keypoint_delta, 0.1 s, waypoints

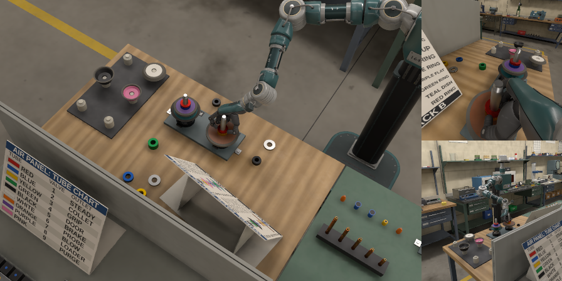R 99 1568 999, -21 85 -48, -91 1 41, 23, tips 17 21 106, 17 72 108, 6 45 66, -10 42 59, -22 41 53. Base. Camera 2506, 3 85 52, 100 -4 0

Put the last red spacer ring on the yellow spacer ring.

R500500500505500498496500502t499497500i500502500m500500500r501499499l501500499 B500500500
